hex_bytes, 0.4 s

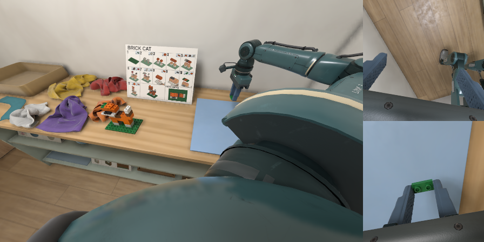R 261 353 512, 1 100 0, -2 0 100, 31. L -550 238 -185, 0 100 0, 72 0 69, 110. Base. Head -44 46. Camera 464, 0 72 69, 100 0 0

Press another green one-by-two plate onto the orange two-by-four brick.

CA174E75C7F57FA86DFFF800800800800800800000800800800800800
